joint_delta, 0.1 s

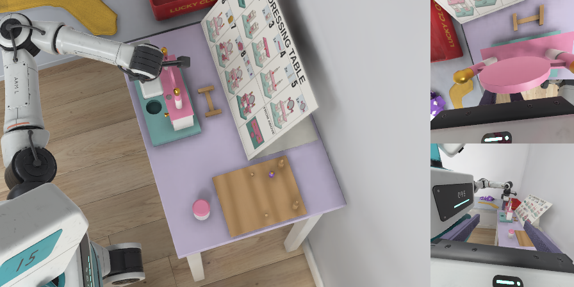R joints 23 30 11 131 -63 88 -25, 309 -92 1054, -4 99 -17, 100 4 -1, 128. L joints 61 94 -53 121 -98 107 32, 305 508 875, -7 30 -95, 11 -95 -31, 26. Torso joints 252. Base. Camera 378 -181 2350, 5 31 -95, 99 -16 0

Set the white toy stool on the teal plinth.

R500500500499500500500500 L521517525551550502482529 B500500500
